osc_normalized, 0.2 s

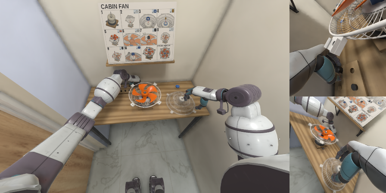R 470 -342 227, 14 0 -99, 86 50 12, 60, tips 21 18 153, 34 98 154, 9 99 155. L 857 29 36, 32 7 -95, -34 94 -4, 25, tips 21 -32 153, 34 -76 155, 9 -80 154. Base. Head -5 51. Camera 141 -7 732, 62 -6 -78, -9 -100 0

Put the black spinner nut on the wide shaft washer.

[0.000, 0.000, 0.000, 0.000, 0.000, 0.000, -0.02, 0.000, 0.000, 0.000, 0.000, 0.000, 0.000, 0.000, 0.000, 0.000, 0.000, 0.005, 0.012, 0.000, 0.000, 0.000, 0.86, 0.008, -0.059, -0.009, 0.000, 0.000, 0.000, 0.000, 0.033, -0.005, 0.000, 0.000, 0.000, 0.000, 0.000]
